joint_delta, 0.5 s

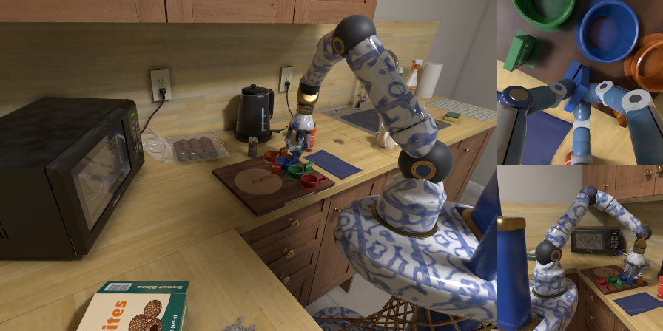R joints 21 38 -42 103 38 60 -36, 361 -324 59, 6 16 -99, 71 -70 -7, 4, tips 0 -13 146, 5 6 143, -6 6 143. Torso joints 584. Base. Camera 364 668 543, 15 -86 -49, -98 -20 4

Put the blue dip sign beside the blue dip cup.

R502503505500500495488496t500516492i487489490m514489490 B500500500
